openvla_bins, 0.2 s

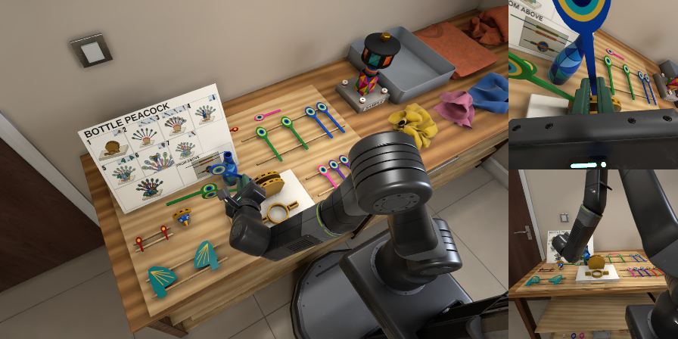R -32 32 896, -8 -55 83, 70 -63 -34, 9. Base. Camera 944, 2 -53 -85

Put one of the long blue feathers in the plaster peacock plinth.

126 137 129 134 123 121 0 128 128 128
